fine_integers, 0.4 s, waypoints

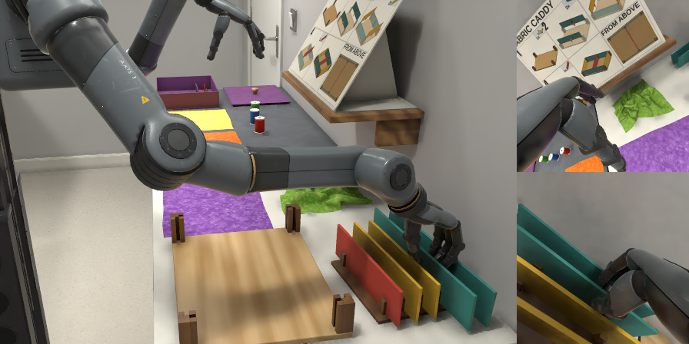R 677 -348 895, 6 0 -100, 100 6 6, 16, tips 17 30 124, 25 63 125, 6 61 124, -14 63 121. L 447 176 1183, 0 0 -100, -100 0 0, 96, tips 17 13 122, 29 -106 123, 6 -107 125, -18 -107 121. Base. Camera 144 -1085 1416, 25 89 -38, 96 -27 0
67674,-34846,89471,21251,22494,614,1552,1703,3005,12395,2499,6336,12456,560,6079,12395,-1405,6348,12123,44693,17613,118264,-22209,22212,-5,9600,1686,1266,12195,2906,-10601,12348,560,-10693,12458,-1799,-10701,12100,0,0,0

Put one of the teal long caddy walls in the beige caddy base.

67686,-34876,89368,21289,22530,563,307,1706,3793,12400,2487,5709,12465,560,5565,12464,-1286,5542,12133,44742,17618,118264,-22213,22214,-2,9600,1686,1266,12195,2906,-10601,12348,560,-10693,12458,-1799,-10701,12100,26,0,5
